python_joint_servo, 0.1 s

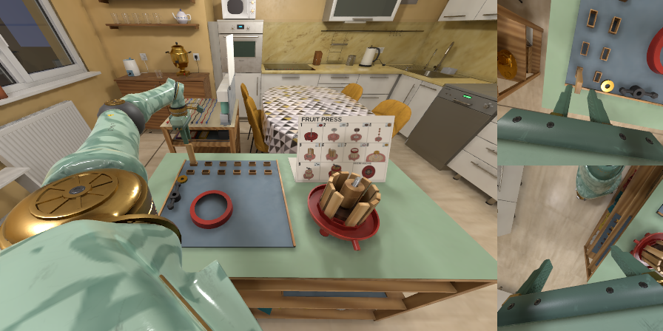R joints 132 59 -94 115 -112 133 -170, 390 -270 378, 0 0 -100, 0 100 0, 110. L joints 91 82 -87 42 -120 105 -114, 343 755 166, 1 -1 -100, -64 -77 0, 30. Torso joints 308. Base. Head 50 40. Camera 132 66 564, 49 59 -64, 76 -64 0
right.servo_j([2.310, 1.030, -1.639, 2.012, -1.947, 2.315, -2.958])
right.gripper.move(0.110)
left.servo_j([1.594, 1.436, -1.517, 0.727, -2.098, 1.833, -1.982])
left.gripper.move(0.030)
torso.move(0.308)
base.move(0.000, 0.000, 0.000)
head.move(0.871, 0.698)

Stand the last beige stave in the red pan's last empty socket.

left.servo_j([1.596, 1.422, -1.517, 0.697, -2.106, 1.828, -1.998])
